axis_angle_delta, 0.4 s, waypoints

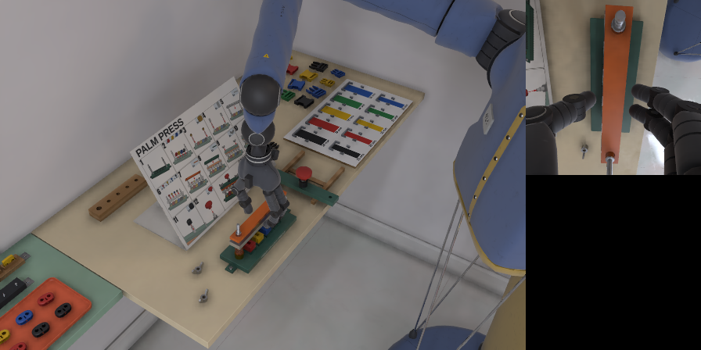R 651 -76 97, -1 0 -100, -84 54 0, 46, tips 0 -35 176, 15 33 178, -15 34 178. Camera 603 997 1156, 3 -76 -65, -100 -3 0

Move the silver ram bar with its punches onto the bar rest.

position: 0.0 0.0 -1.9; rotation: 0.63 -0.78 0.07 0.4; gripper: 4.6; thumb: 0.0 0.0 0.0; index: 0.0 0.1 0.0; middle: 0.0 -0.1 0.0
